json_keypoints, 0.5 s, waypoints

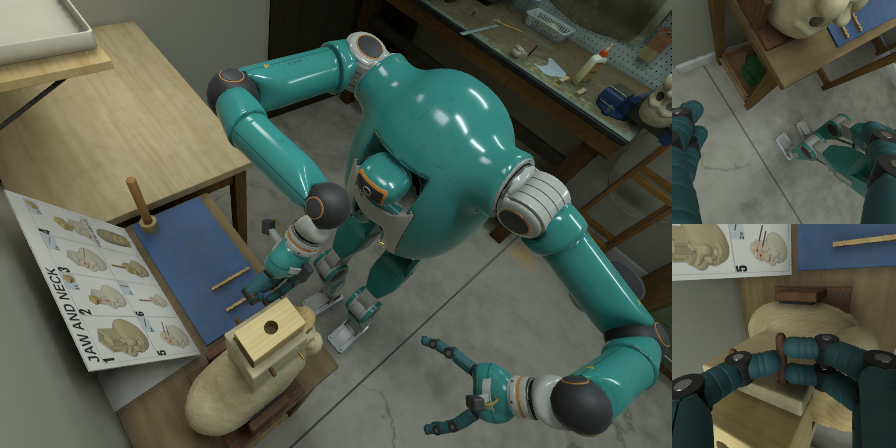R 487 53 1001, 47 -1 -88, -88 -2 -47, 1, tips 0 -11 130, 12 8 131, -12 8 131. L 317 361 966, 26 -53 -80, -54 -77 33, 126, tips 0 75 145, 12 -74 147, -12 -74 147. Base. Camera 639 260 1620, -49 -34 -80, -75 63 20
{"right": {"points": [430.5, 53.9, 1106.7, 496.1, 53.1, 1005.7, 477.2, 52.7, 995.7], "thumb": [0.0, -10.8, 129.8], "index": [11.5, 7.7, 130.6], "middle": [-11.5, 7.5, 130.7]}, "left": {"points": [285.7, 425.2, 1062.6, 277.8, 304.8, 990.7, 357.0, 417.4, 941.8], "thumb": [0.0, 75.1, 145.4], "index": [11.5, -74.1, 146.5], "middle": [-11.5, -74.1, 146.5]}, "base": [0.0, 0.0, 0.000]}

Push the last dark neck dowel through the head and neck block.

{"right": {"points": [430.1, 53.8, 1106.8, 502.0, 53.3, 1009.1, 470.6, 52.6, 992.4], "thumb": [0.0, -18.3, 129.9], "index": [11.5, 17.0, 130.6], "middle": [-11.5, 16.8, 130.7]}, "left": {"points": [285.5, 425.3, 1062.4, 277.6, 304.9, 990.5, 356.8, 417.5, 941.6]}, "base": [-0.1, -0.2, 0.000]}
